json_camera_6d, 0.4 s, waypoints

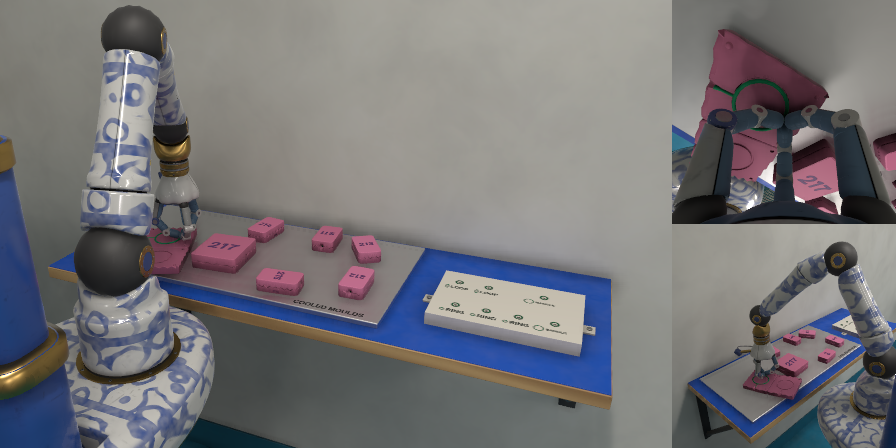R -340 29 1354, -1 92 39, 100 -1 3, 3, tips 0 -9 133, 8 5 132, -8 5 132. Base. Camera 584, 0 -92 -40
{"arm": {"position": [-0.340, 0.029, 1.354], "rotation": [-0.029, -0.389, 0.921, 1.000, -0.006, 0.029], "gripper": 0.003, "thumb": [0.000, -0.009, 0.133], "index": [0.008, 0.005, 0.132], "middle": [-0.008, 0.005, 0.132]}, "base": [0.000, 0.000, 0.000]}

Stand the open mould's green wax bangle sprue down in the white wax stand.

{"arm": {"position": [-0.335, 0.016, 1.349], "rotation": [-0.030, -0.390, 0.920, 1.000, -0.007, 0.030], "gripper": 0.000, "thumb": [0.000, -0.006, 0.131], "index": [0.005, 0.003, 0.129], "middle": [-0.005, 0.002, 0.130]}, "base": [0.000, 0.000, 0.000]}
